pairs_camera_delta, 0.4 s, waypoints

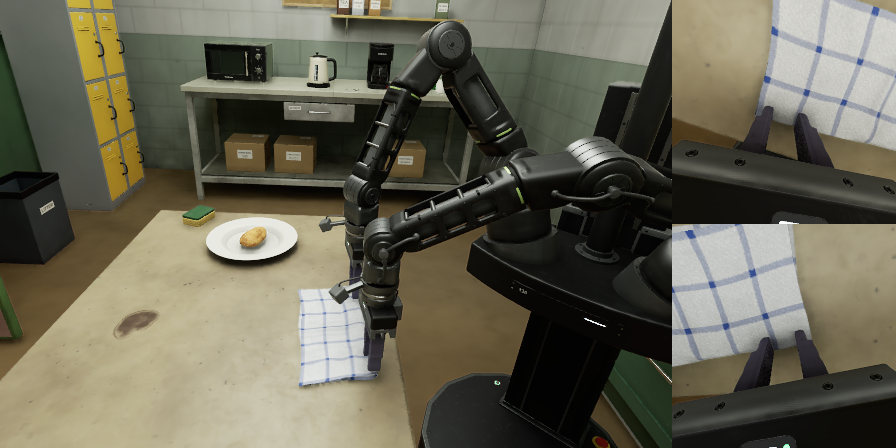R 49 161 1016, -4 90 44, -14 -44 88, 30. L 71 264 813, -4 89 44, -14 -45 88, 30. Camera 618, 4 -89 -44

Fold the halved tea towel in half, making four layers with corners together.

R: position x=+8 y=+5 z=+6 | L: position x=+8 y=+5 z=+5 rotation rx=-0.1 ry=-0.1 rz=+0.1
